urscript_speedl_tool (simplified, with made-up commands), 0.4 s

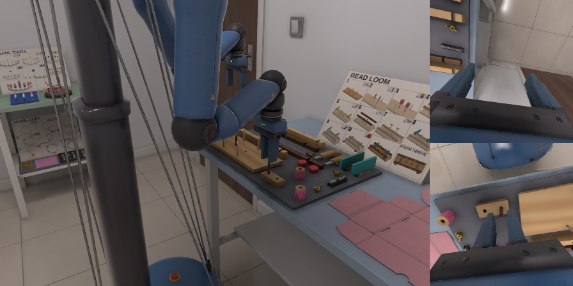R 155 428 899, 0 100 0, -50 0 87, 24. L 87 330 1429, 0 100 0, -51 0 86, 94. Base. Camera 515, -1 39 92, 100 2 0

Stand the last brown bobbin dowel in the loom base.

right: speedl(in_tool([-0.003, -0.004, 0.049, 0.00, 0.00, 0.00]), a=5)
right: rq_move(191)
left: speedl(in_tool([0.000, 0.000, 0.000, 0.00, 0.00, 0.00]), a=5)
left: rq_move(0)
set_base([0.000, 0.000, 0.000])
